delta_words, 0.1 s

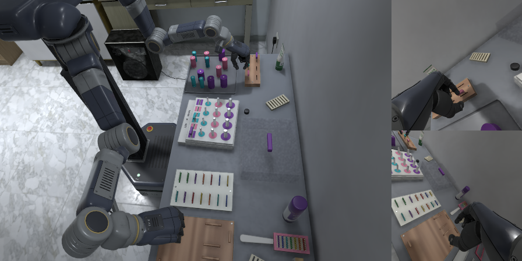R -145 634 139, 0 100 0, 95 0 31, 17, tips 15 24 124, 15 69 126, 6 44 74, -10 40 66, -21 39 60. L 118 779 875, 4 100 -1, -99 4 11, 8, tips 15 -30 124, 15 -63 126, 6 -43 74, -10 -40 66, -21 -39 59. Base. Camera 881, -10 82 56, 99 12 0

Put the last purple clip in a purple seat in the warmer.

R right 0 close 1t500500500i500500500m500500499r500500500l500500500 L right 31 down 3 away 43 tipaway 0 close 1t500500500i500500500m500500500r500500500l500500500 B500500500
